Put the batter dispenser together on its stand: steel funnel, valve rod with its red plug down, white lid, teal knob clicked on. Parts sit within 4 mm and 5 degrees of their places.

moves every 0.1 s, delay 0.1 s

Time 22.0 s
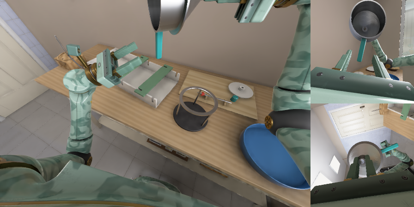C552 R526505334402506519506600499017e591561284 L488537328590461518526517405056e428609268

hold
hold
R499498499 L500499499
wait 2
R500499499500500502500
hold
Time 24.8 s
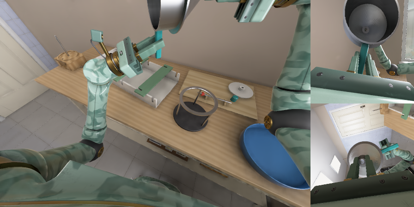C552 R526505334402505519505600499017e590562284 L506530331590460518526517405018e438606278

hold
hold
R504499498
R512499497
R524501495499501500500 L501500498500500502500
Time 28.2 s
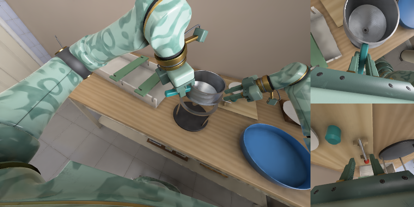C552 R587599341444578529458503409040e615574255 L522564313533594512534500406018e441543323

hold
L499499500
L499500499
L499506498
L499512496500500498500
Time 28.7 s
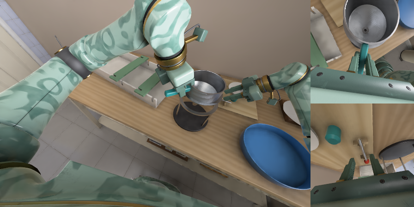C552 R587599341444578529458503409040e615574255 L522564313533594512534500406018e440543323

L499518496
L498521496501500498500
L499519497
L499513498
L500508499
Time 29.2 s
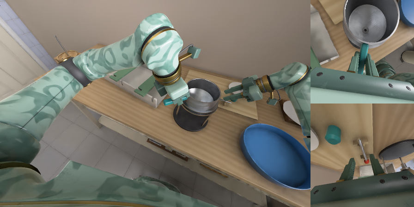C552 R587599341444578529458503409040e615574255 L522574311535593512534500406018e438551322

L500504500
L499503499
L498502498499501500528
hold
L499500499500500501500
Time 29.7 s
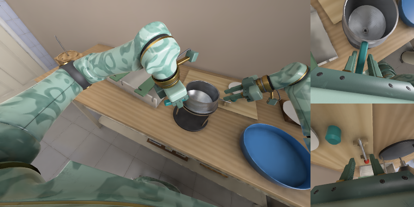C552 R587599341444578529458503409040e615574255 L521575311537592512533499406046e437553321

hold
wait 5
L500500500
hold
L500500499
L500500499
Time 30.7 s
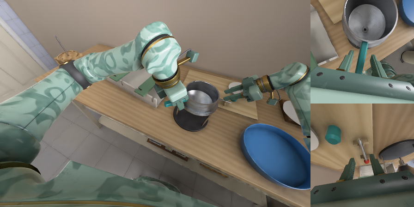C552 R587599341444578529458503409040e615574255 L522575311536593512534499406046e437552321

hold
R499500500500500500488
R499502499
R499504499
R498509499
R497513498500499500500
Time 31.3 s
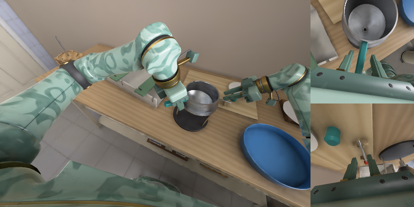C552 R587600341444578529458503409028e615575255 L522576311536593512534499406046e437552321

R497515498
R497514499
R497511499
R498507499
R500503499
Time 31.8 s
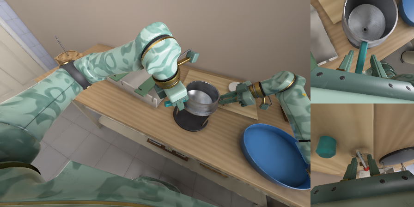C552 R585607340444578528458503409028e614578254 L522576311536593512534499406046e437552321

hold
hold
R500499499500500500472
hold
hold
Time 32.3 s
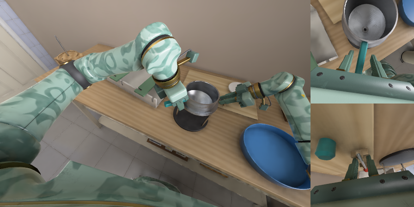C552 R586607340444578528458503409007e614578253 L522576311536593512534499406046e437552321

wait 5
R500500500
hold
hold
R500495500 L497492499
R500487499 L493482498
R499472499502498499500 L487469498500498500500
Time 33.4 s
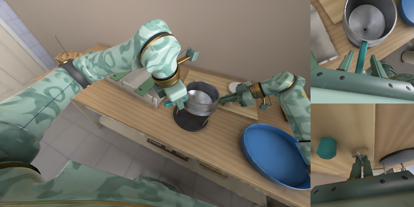C552 R586606340444578528458503409007e614578253 L521573311536593512534499406046e437551321

R498459499504495497500 L481460502500495500518
R496446498508490494500e508479507 L476458515499488501500
R494439496512485491500 L472461529499480501500
R492435496516480489500 L470466540499473502500
R491435495518478487500 L471472544499471502500
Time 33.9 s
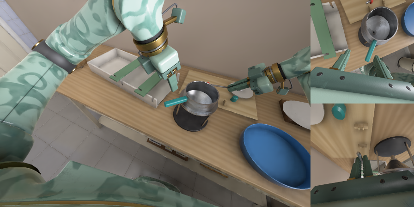C552 R584582339448580530475519405007e618569256 L509554319532593519553499415064e431538323

R491438495519477487500 L477479537500476501500
R491442495520476486500 L484486525500484501500e489480496
R491446495520475486500 L492493512500492501500
R490450495520476486500
R491455495520476486500 L500500500
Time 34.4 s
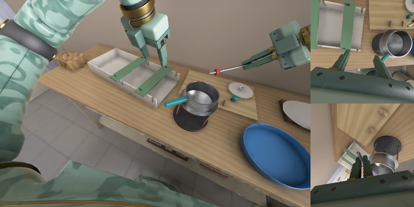C552 R580552337454581537525552418007e622551260 L501547333523594526576499435064e424527321

R490458495521476485500
R490464495521476485500
R490469496521475485500e499487504 L500499499
R490474496520475486500e500490502
R490477496520476486500e501491500
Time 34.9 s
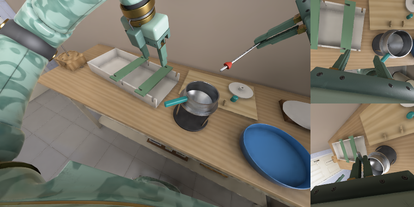C552 R574532335456576547571562467007e623539262 L501546333522594526576500435064e424527321

R490483495520476485500
R489488494520475485500
R489493494520475485500
R490497495521476486500
R490502495521476486500
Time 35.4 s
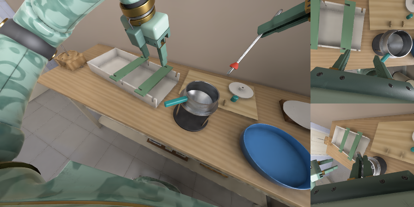C552 R569526332454571554588544518007e624537260 L501546333523594526576500435064e424527321

R489507495520476485500
R488511494519476485500
R485514493518477486500
R477514490515482489500
R469513487510488493500
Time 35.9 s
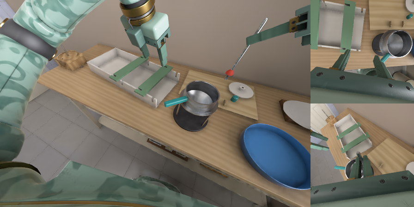C552 R562531329447563556577508563007e626543256 L501546333523594526576500435064e424527321

R461513485505493496500
R459514484e490510513
R467518487
R478522491
R490521495
